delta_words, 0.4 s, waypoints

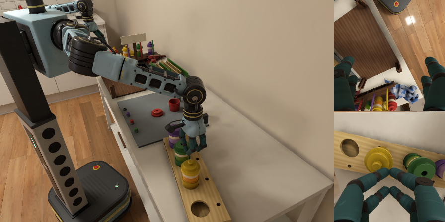R 61 534 570, 0 100 0, -42 0 91, 0, tips 18 -8 131, 19 7 131, -19 7 131, -19 -7 131. L -467 410 1402, 0 100 5, -100 0 8, 112, tips 19 66 131, 19 -66 131, -19 -66 131, -19 66 131. Base. Camera 707, -3 55 83, 100 5 0

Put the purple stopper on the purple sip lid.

R left 65 down 6 away 145 tipaway 0 open 25t500487500i500513500m500514500r500486500 L left 1 away 1 tipaway 0 B500500500
